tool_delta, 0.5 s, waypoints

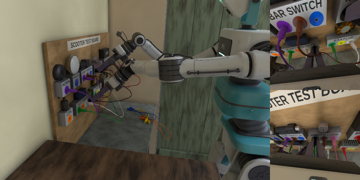R -178 253 1049, -77 63 -7, 16 31 94, 11. L -192 379 946, -73 68 8, 17 7 98, 12. Base. Camera 1320, 1 33 95, 100 -3 0

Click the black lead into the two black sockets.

R500500501500500499515 L501500500500500500519 B499500500
